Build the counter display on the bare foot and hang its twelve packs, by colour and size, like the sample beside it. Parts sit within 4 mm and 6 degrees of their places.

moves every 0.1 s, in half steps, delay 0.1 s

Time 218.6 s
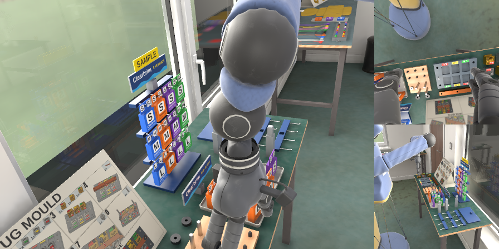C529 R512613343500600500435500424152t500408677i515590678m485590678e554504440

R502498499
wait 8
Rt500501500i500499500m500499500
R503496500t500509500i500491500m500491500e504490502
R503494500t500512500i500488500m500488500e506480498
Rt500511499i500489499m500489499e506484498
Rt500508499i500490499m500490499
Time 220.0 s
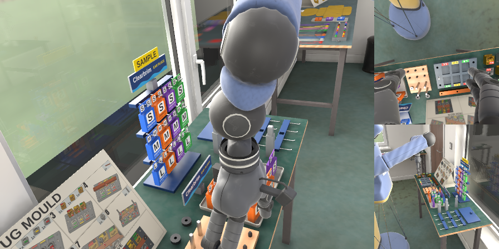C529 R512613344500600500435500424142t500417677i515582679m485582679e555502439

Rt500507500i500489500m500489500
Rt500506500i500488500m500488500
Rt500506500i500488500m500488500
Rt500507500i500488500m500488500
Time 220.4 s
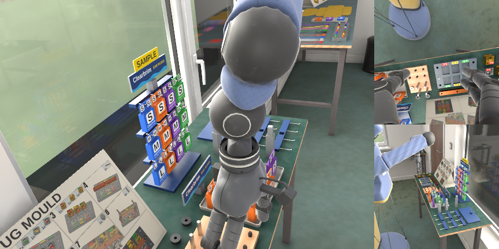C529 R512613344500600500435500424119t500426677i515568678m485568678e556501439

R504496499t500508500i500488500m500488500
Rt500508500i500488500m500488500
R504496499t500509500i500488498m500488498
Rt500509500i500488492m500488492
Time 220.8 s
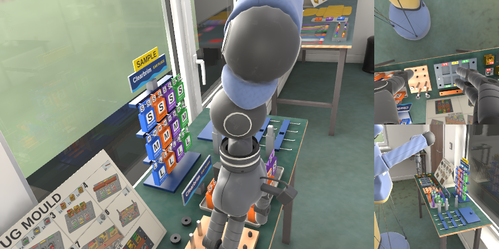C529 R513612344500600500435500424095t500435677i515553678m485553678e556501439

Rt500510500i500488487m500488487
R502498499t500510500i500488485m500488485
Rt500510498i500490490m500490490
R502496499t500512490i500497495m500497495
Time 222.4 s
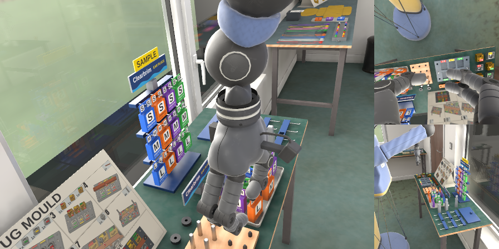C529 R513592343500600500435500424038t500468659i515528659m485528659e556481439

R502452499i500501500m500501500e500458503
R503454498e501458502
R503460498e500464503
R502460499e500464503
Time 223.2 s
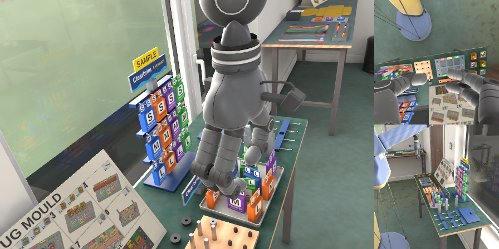C529 R513573343500600500435500424039t500469658i515530660m485530660e556462439

R502454499e500458503
R504456499e500458503
R504454499e500458503
R502452499e500458503
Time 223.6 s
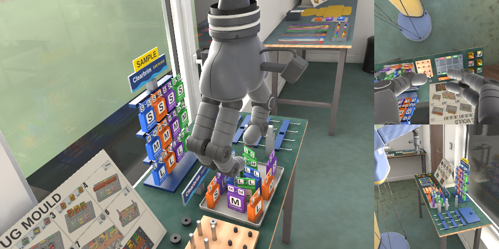C529 R513563344500600500435500424039t500469658i515530660m485530660e556452439

R502452499e500458503
R502454499e500458503
R502454499e500458503
R503454500e500456503
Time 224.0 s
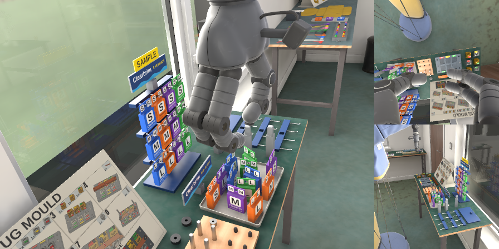C529 R513554343500600500435500424039t500469658i515530660m485530660e556443439

R504456499e500458503
R503464498e497464502
R502474499e498474501
R503482500e500484503
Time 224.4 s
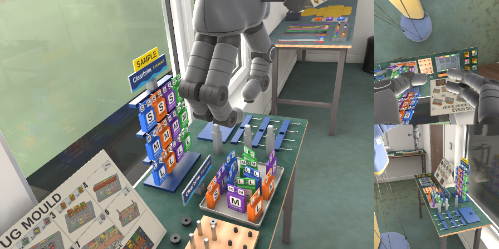C529 R513545343500600500435500424039t500469658i515530660m485530660e555433439

R503490500
hold
hold
hold
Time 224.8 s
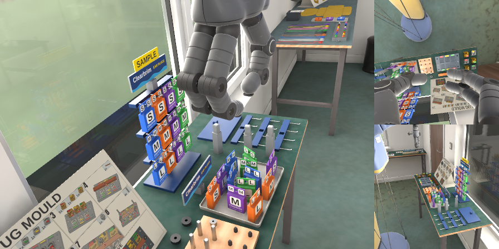C529 R513543344500600500435500424039t500469658i515530660m485530660e555431439

hold
B499505501
B496515502
R501498494 B492527504
B488537505
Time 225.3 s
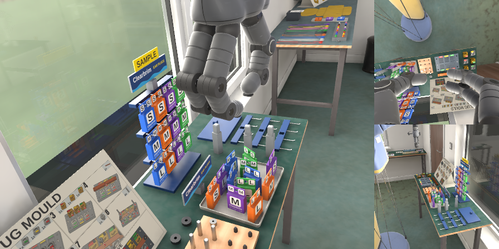C529 R512542342500600500436499423039t500469658i515530660m485530660e554431436

B486545507
B484551508
B484554508
B484553507
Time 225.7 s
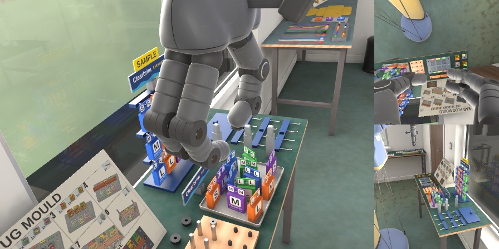C529 R504543319500600500437500422039t500469658i515530660m485530660e545431415

B485549507
B487543507
B490534505
B493522503
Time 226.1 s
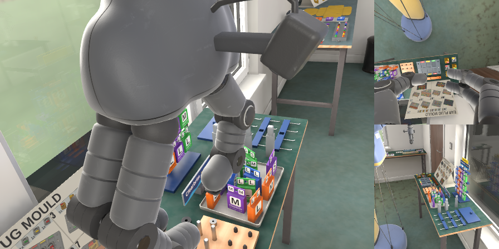C529 R496543295500600500439500421039t500469658i515530660m485530660e535431393

B497510502
hold
hold
hold
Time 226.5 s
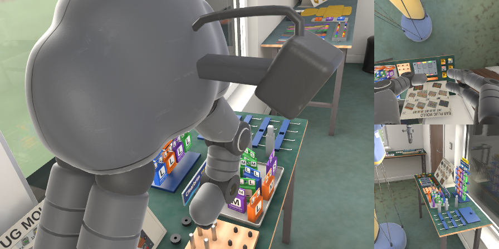C529 R494543289500600500439500420039t500469658i515530660m485530660e532431387

hold
hold
hold
hold
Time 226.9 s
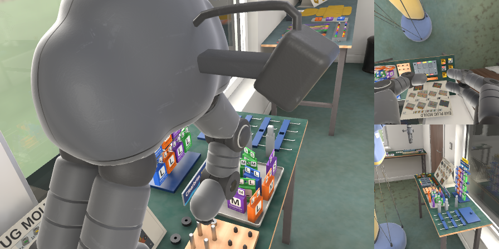C529 R494543289500600500439500421039t500469658i515530660m485530660e532431386

hold
R507514534501500502500e516468515
R512530568504502505500e522468541
R516536587505502506500e520494565
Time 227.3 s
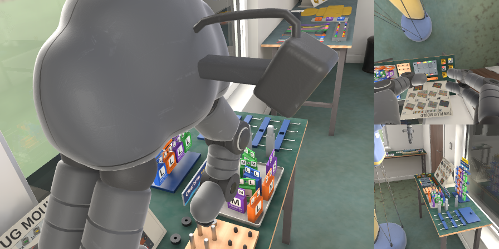C529 R494544291500600501439500420039t500469658i515530660m485530660e533428387

R517540596504502505500e518512576
R515542600504502505500
R514544598506504505500
R515544595506504505500
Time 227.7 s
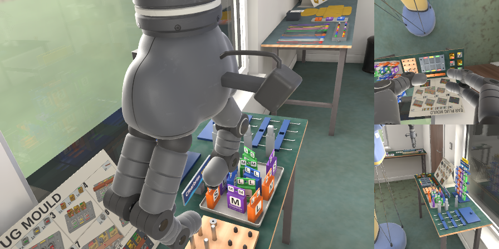C529 R497553312495600504438500421039t500469658i515530660m485530660e537429402

R515544595506502505500e524514567
R515544595506502505500e525514566
R515544595506502505500e525518566
R515544595506502505500e528520566
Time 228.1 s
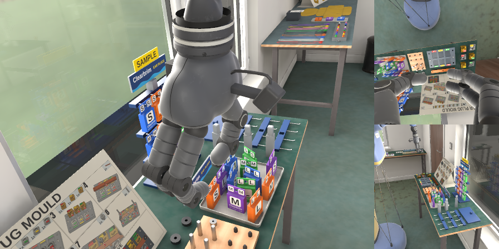C529 R499564334491599508436501423039t500469658i515530660m485530660e542432417

R515544595506502505500e530522565
R515544595506502505500e531524564
R514544594506502505500e532522561
R512544595506504508500e535532566
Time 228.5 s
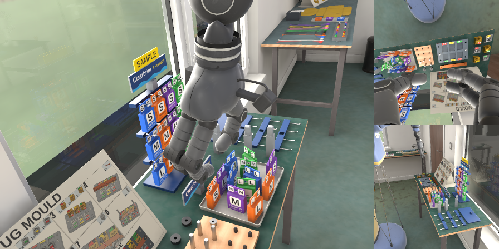C529 R502574355487598512435501424039t500469658i515530660m485530660e549436431

R514544594506504508500e539548575
R514544594506502505500
R512544595506502505500
R512544592506502505500
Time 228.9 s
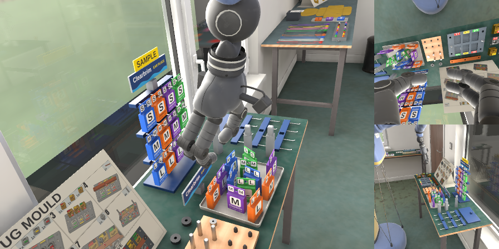C529 R505584377483597516434501425039t500469658i515530660m485530660e557444447

R514544594506502505500e547530558
R514544594506502505500e548530556
R514544594506504508500e553532556
R512544595506504508500e553534553
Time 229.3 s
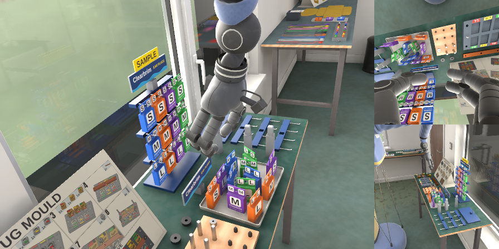C529 R507595399480596520433501426039t500469658i515530660m485530660e567451459

R514542594506502505500e555534552
R514542594506502505500e565548559
R514544594505502506500e576562564
R512544595506502508500e588580567
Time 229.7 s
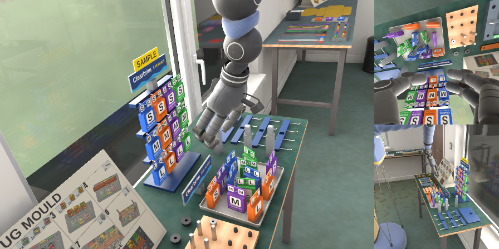C529 R510605421476594524431501428039t500469658i515530660m485530660e579459471

R512544595507502507500e583572556
R515544595507502507500e576558547
R511542593506502508500e588566547
R511542593505504506500e588568543
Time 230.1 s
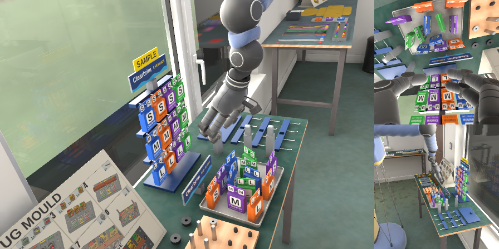C529 R512615443472592528430501429039t500469658i515530660m485530660e596472483

R512544595506504508500e576550534
R512544595506502508500e565532525
R512542595506502508500e574546523
R511542593506502508500e578558523
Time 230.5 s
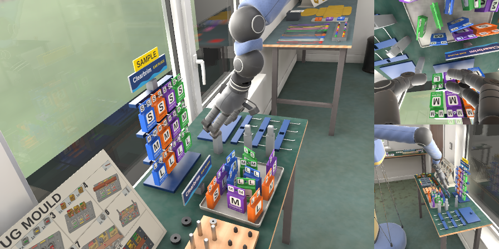C529 R515626464469589532428500430039t500469658i515530660m485530660e611483491

R513544589505502506500e562550514
R500544569504500505500
R489540543504500505500
R490524517
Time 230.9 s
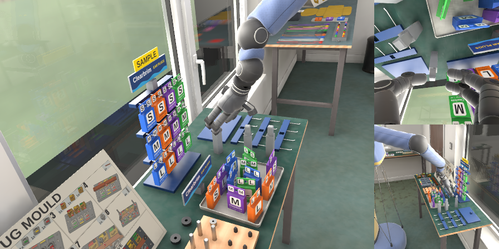C529 R516636484466587535427500431039t500469658i515530660m485530660e623492494

R496504501
hold
hold
hold
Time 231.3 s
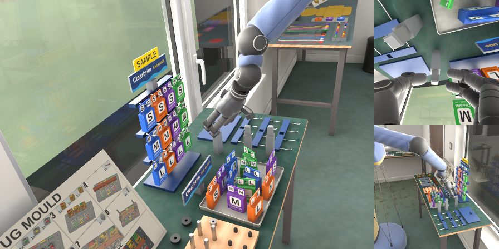C529 R515640486466587536427500431039t500469658i515530660m485530660e623495494

hold
hold
hold
hold
R498494494
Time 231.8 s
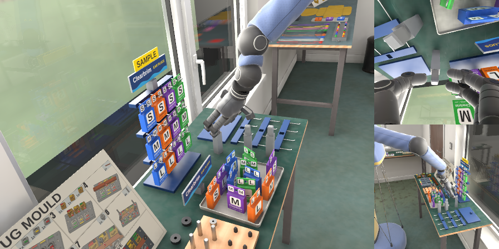C529 R515640486465587536427500431039t500469658i515530660m485530660e623495494

hold
R498496494
hold
hold
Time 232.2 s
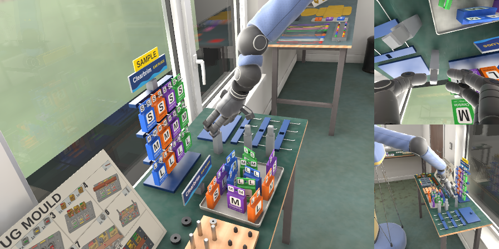C529 R515639486465587536427500431039t500469658i515530660m485530660e623495494

R500500500
R499520506500498500500
R498540511500496500500e487524492
R495546514
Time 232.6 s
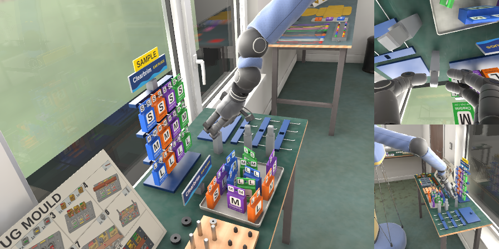C529 R515643487465587536428500431039t500469658i515530660m485530660e623496493

R489540513500498500500
R488538511
R488528511e494536492
R494516505e502526496
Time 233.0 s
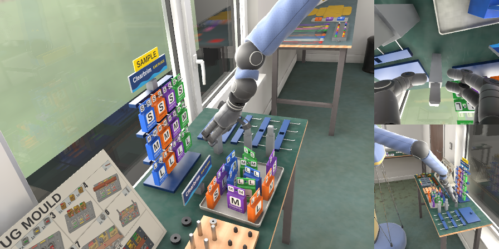C529 R512652490465587535429500430039t500469658i515530660m485530660e619502492

Re503516498
hold
Rt500504501i500496500m500496500
Rt500505501i500495500m500495500
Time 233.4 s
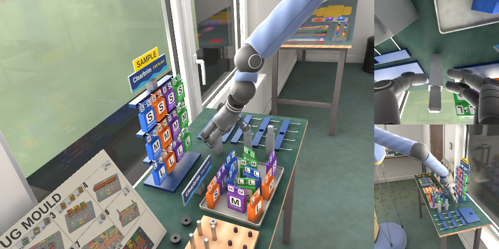C529 R512654491465587535429500430039t500469658i515530660m485530660e620505491

Ri500495500m500495500
Rt500503500i500495500m500495500
Rt500502500i500495500m500495500
Rt500503500i500495500m500495500
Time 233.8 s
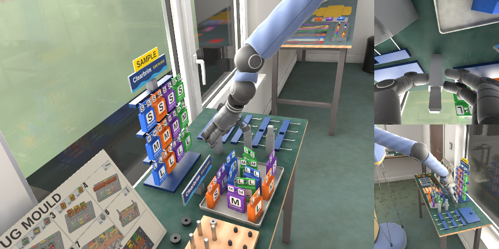C529 R512654491465587535429500430028t500474659i515524660m485524660e620505491

Rt500503500i500495500m500495500
Rt500499500i500495500m500495500
Rt500501498i500499499m500499499
Rt500505497i500497498m500497498
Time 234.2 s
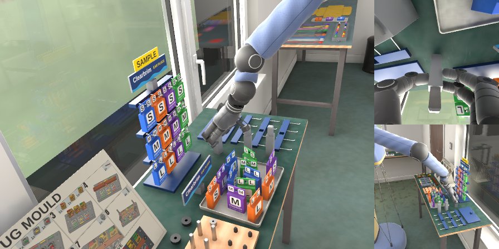C529 R512654491465587535429500430023t500474660i515520661m485520661e620505491

Rt500509495i500496497m500496497
Ri500494497m500495497
R500492497t500509497i500493497m500493497
R500476497
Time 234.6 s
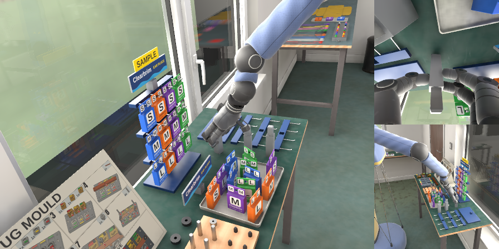C529 R512654491465587535429500430021t500476658i515520660m485520660e620505491

R502460499t500508497
R502456499
R499460498e504480505
R498476497e496488501
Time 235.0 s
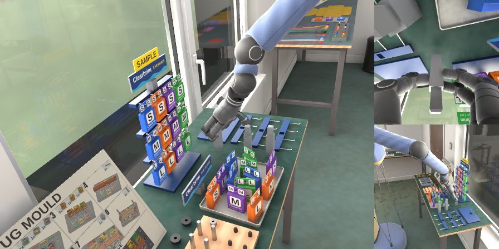C529 R512647491465587535429500430021t500476658i515520660m485520660e622502492

hold
hold
R500496497
hold
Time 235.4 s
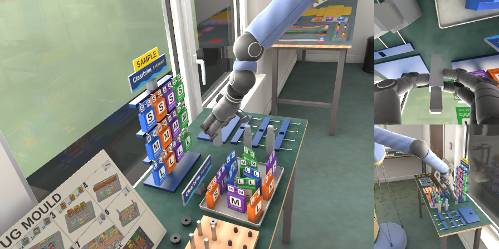C529 R512645491465587535429500430021t500476658i515520660m485520660e622500493

hold
R502496499
R502496499
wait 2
R502492530500492500500
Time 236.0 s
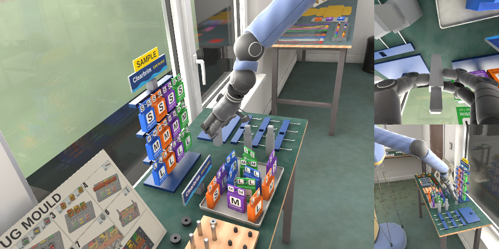C529 R512645491465587535429500430021t500476658i515520660m485520660e622500493

R504486566500484500500
R506484590498480501500e535482511
R506484597498478501500e544498510
R504480598498478501500e549510509
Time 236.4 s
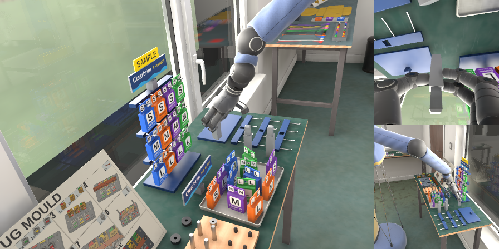C529 R512644503462587531436499423021t500476658i515520660m485520660e628497495

R505482600498478501500
R504482601498476504500
R503482596500478503500
R505500568500484500500
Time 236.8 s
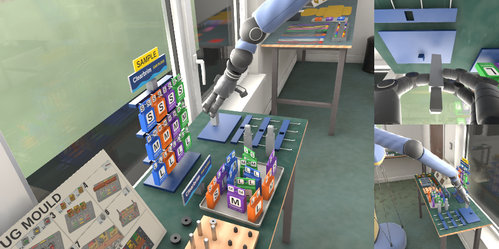C529 R512641526456587522450497413021t500476658i515520660m485520660e636497496

R503514538500492500500e481516494
R502512513
R500500500501500502500
hold
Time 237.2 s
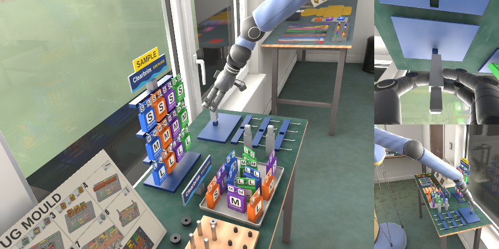C529 R513643536455587518457497410021t500476658i515520660m485520660e635498496

hold
hold
hold
hold
hold
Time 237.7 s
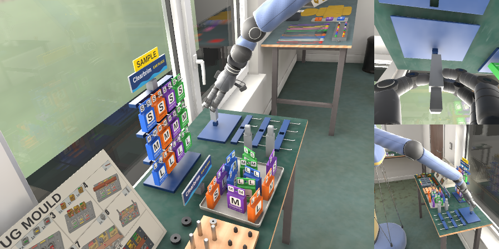C529 R513643536454587519457497410021t500476658i515520660m485520660e635498496

R500496497
R502500499
R502506499
R502508499
R502506499
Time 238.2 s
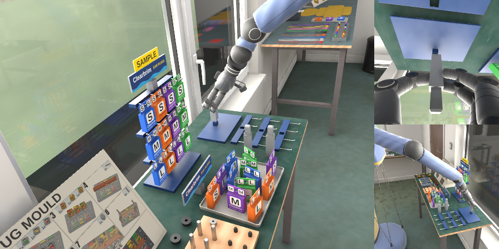C529 R513644537454587519457497410021t500476658i515520660m485520660e635499496

R502506499
R502508499
R502508499
R502508499
